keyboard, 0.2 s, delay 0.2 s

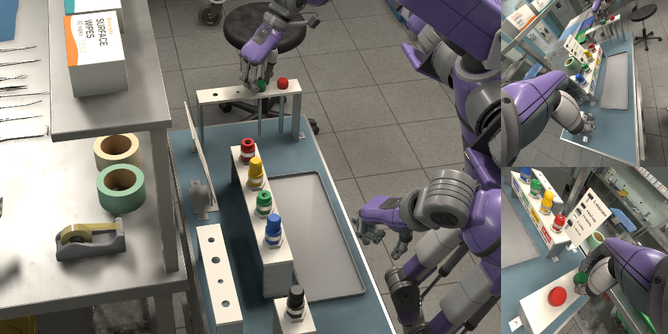R 30 1085 1477, -1 100 1, -74 0 -67, 23, tips 15 27 125, 24 66 126, 6 64 126, -10 40 66. L 237 995 886, 0 100 0, 72 0 -69, 40, tips 15 -19 125, 23 -74 125, 6 -75 126, -10 -40 66. Base. Camera 1268, 0 68 74, 100 -1 0

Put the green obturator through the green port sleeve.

R> r16 x16 index 0 -1 0 ring 0 0 -1
